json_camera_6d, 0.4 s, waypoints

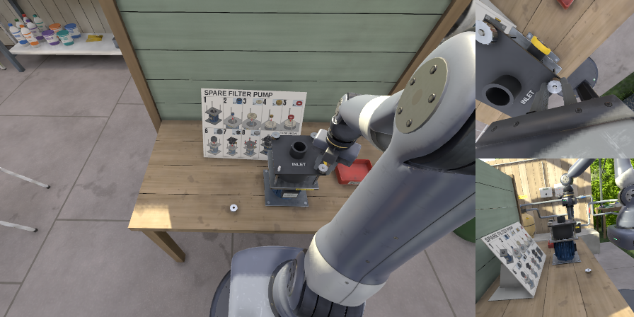R 259 28 655, 0 60 80, 84 44 -32, 26. Base. Camera 799, 0 -59 -81
{"arm": {"position": [0.259, 0.028, 0.655], "rotation": [0.548, -0.670, 0.500, 0.836, 0.442, -0.324], "gripper": 0.026}, "base": [0.000, 0.000, 0.000]}

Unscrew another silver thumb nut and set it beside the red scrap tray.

{"arm": {"position": [0.259, 0.027, 0.655], "rotation": [-0.362, -0.754, 0.547, 0.932, -0.288, 0.220], "gripper": 0.001}, "base": [0.000, 0.000, 0.000]}
